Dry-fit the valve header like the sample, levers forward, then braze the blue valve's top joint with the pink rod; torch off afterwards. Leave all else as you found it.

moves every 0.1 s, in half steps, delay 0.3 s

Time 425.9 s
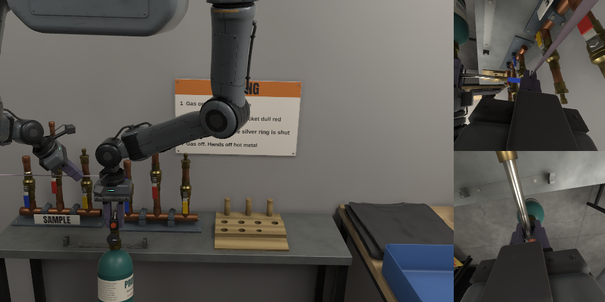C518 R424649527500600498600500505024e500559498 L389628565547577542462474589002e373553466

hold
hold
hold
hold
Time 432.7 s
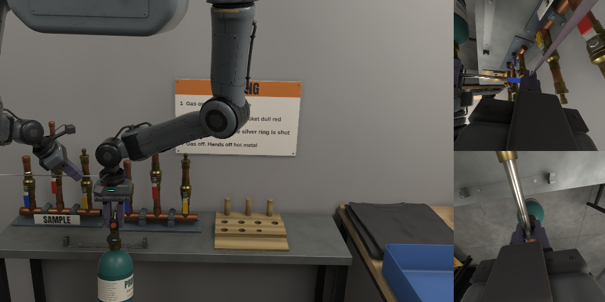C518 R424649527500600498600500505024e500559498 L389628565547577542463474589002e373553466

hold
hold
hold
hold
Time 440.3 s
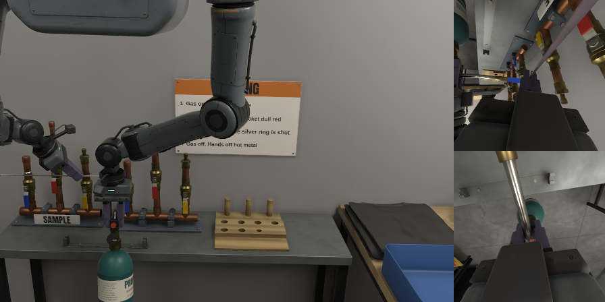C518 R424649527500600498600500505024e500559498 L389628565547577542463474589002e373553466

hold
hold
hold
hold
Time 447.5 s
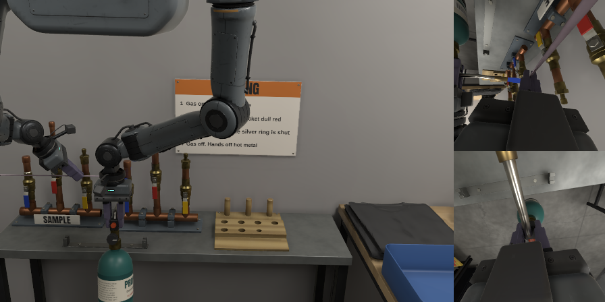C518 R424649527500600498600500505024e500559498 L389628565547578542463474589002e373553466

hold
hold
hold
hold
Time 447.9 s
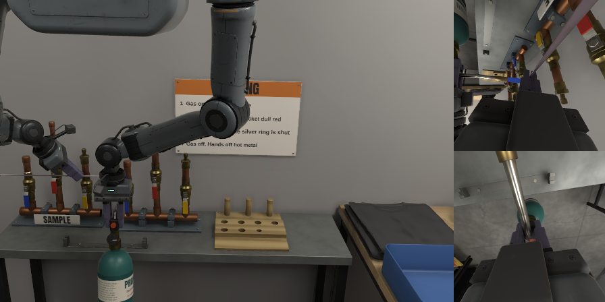C518 R424649527500600498600500505024e500559498 L389628565547578542463474589002e373553466

L500500500
hold
hold
hold
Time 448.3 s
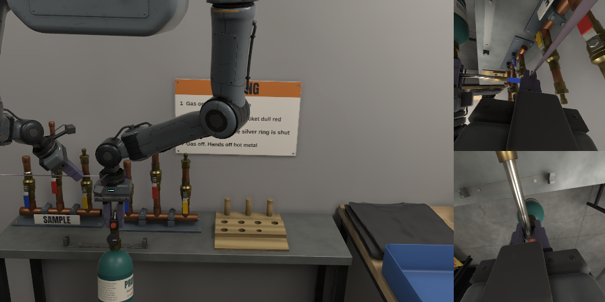C518 R424649527500600498600500505024e500559498 L389628565547578542463474589002e373553466

L500502500
L500504500
L500504500
hold
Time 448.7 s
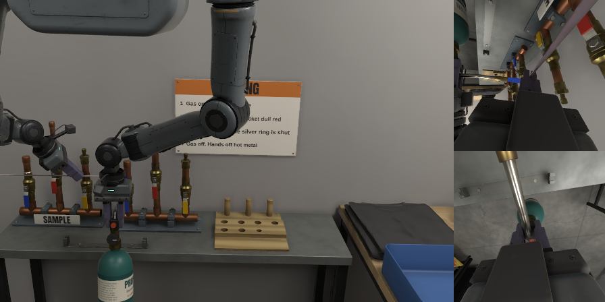C518 R424649527500600498600500505024e500559498 L389628565547578542463474589002e373553466

hold
hold
hold
hold
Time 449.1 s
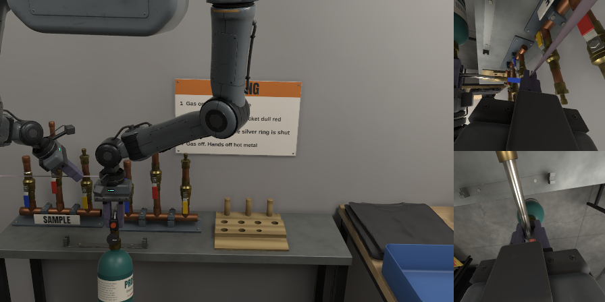C518 R424649527500600498600500505024e500559498 L389628565548577542462474589002e373553466

hold
hold
hold
hold
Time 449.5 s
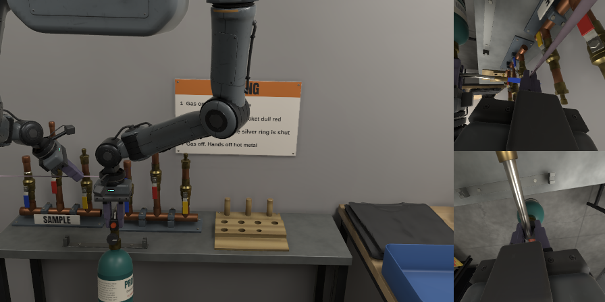C518 R424649527500600498600500505024e500559498 L389628565548577542462474589002e373553466

hold
hold
hold
hold
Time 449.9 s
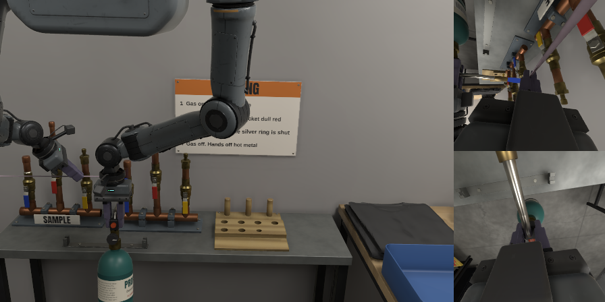C518 R424649527500600498600500505024e500559498 L389628565548577542462474589002e373553466

hold
hold
hold
hold
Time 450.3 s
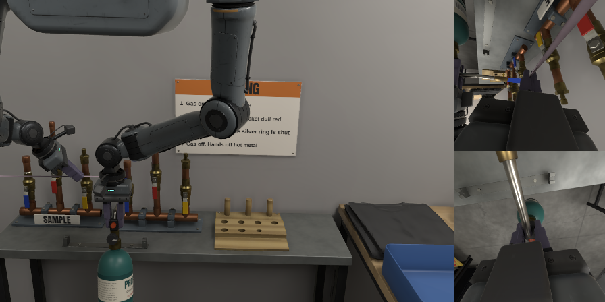C518 R424649527500600498600500505024e500559498 L389628565548577542462474589002e373553466

hold
hold
hold
hold
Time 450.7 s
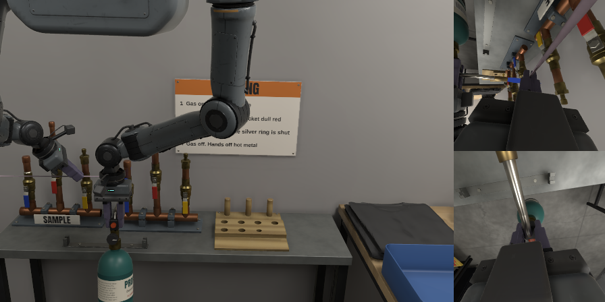C518 R424649527500600498600500505024e500559498 L389628565548577542462474589002e373553466

hold
hold
hold
hold
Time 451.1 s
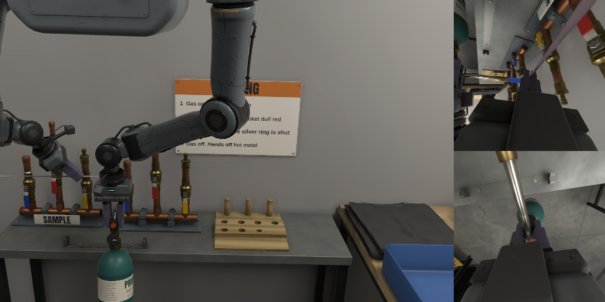C518 R424649527500600498600500505024e500559498 L389628565548577542462474589002e373553466

hold
hold
hold
hold
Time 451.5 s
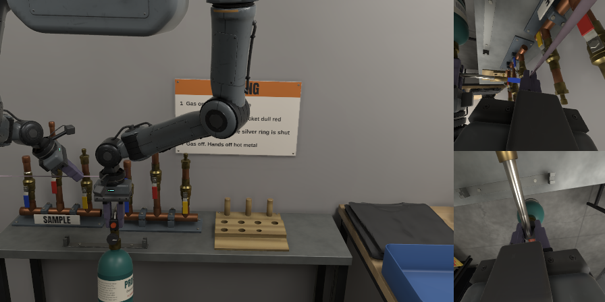C518 R424649527500600498600500505024e500559498 L389628565548577542462474589002e373553466

hold
hold
hold
hold
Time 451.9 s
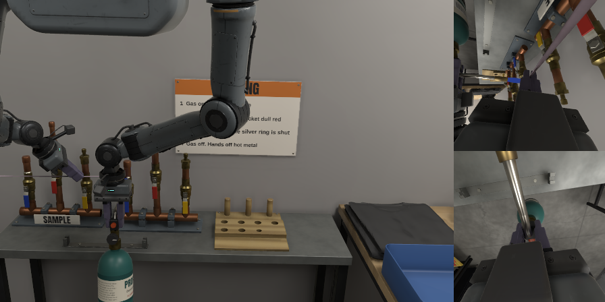C518 R424649527500600498600500505024e500559498 L389629564547578542463475589002e373553466

hold
hold
L503494502
L505490503
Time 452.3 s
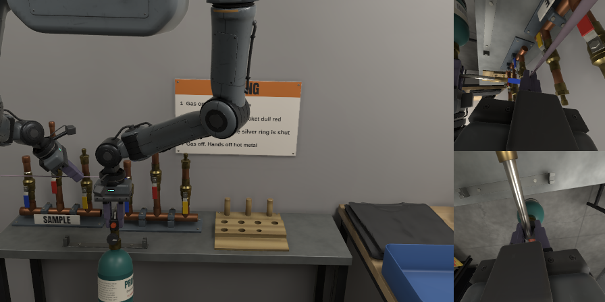C518 R424649527500600498600500505024e500559498 L389629565547578542463475589002e373553466

L509492505
L510500506
L507504504
L503506502
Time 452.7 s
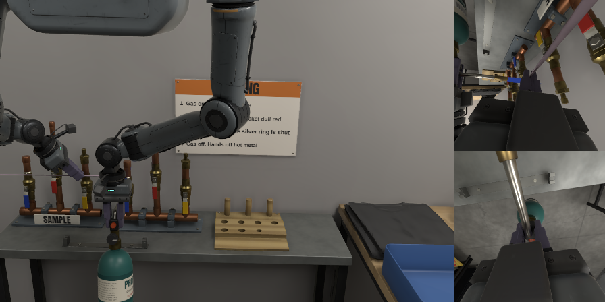C518 R424649527500600498600500505024e500559498 L390627565547578542463474589002e374553466

L500508500
R497494501 L500508500
hold
hold
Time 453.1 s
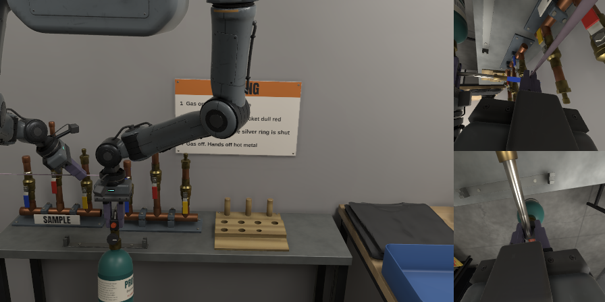C518 R424649527500600498600500505024e500559498 L391628566547578542463475589002e375553466

hold
hold
hold
hold
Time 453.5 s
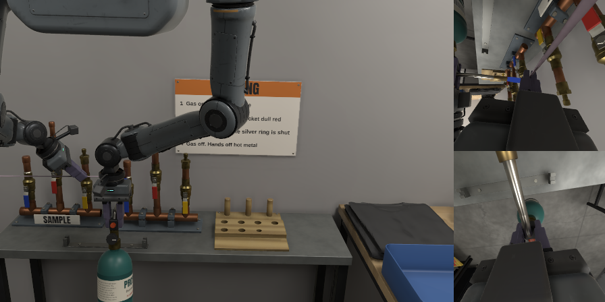C518 R424649527500600498600500505024e500558498 L391629566548577542462474589002e374553466

hold
hold
hold
hold
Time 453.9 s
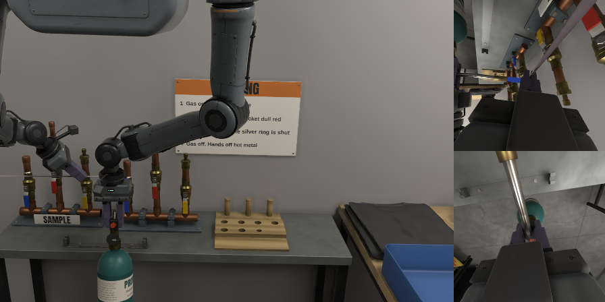C518 R424649527500600498600500505024e500559498 L391629566547577542463474589002e375553466

L502494501
L505488503
L510490506
L512498507
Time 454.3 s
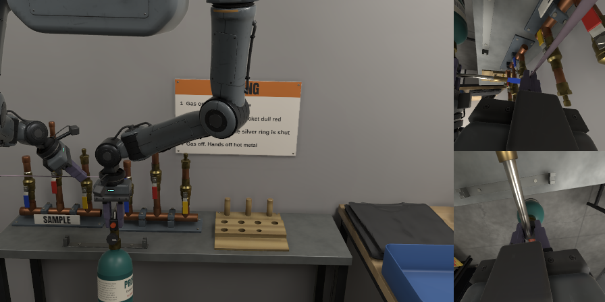C518 R424649527500600498600500505024e500559498 L391629566547578542463474589002e375553466

L507504504
L502506501
L500508500
L500508500
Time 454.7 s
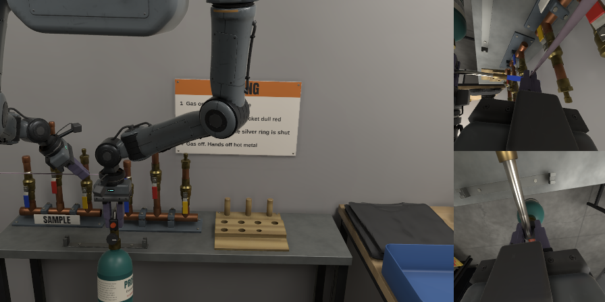C518 R424649527500600498600500505024e500559498 L393628567547578542463475589002e376553467

hold
hold
hold
hold
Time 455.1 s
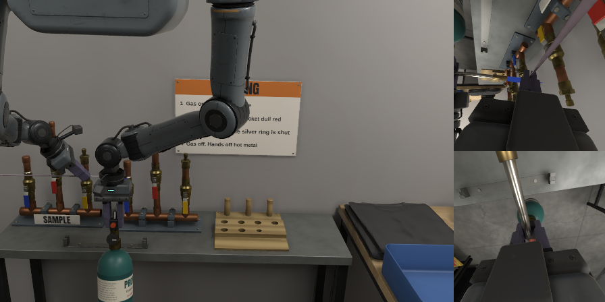C518 R424649527500600498600500505024e500559498 L393629567547577542462474589002e376553467

hold
hold
hold
hold
